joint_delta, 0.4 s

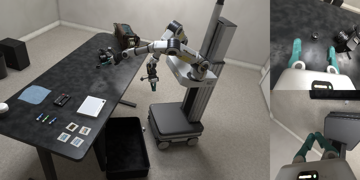R joints -49 45 -18 122 -90 -40 -60, 320 83 654, -11 49 -87, 18 -85 -50, 0. L joints 9 55 39 75 134 -7 11, 680 -42 837, 68 -45 -57, -55 -84 0, 72. Torso joints 491. Camera 815 1239 1578, -23 -76 -61, -97 21 10

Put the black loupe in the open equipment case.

R495488494505490498511500 L507495510501498492500500 T482
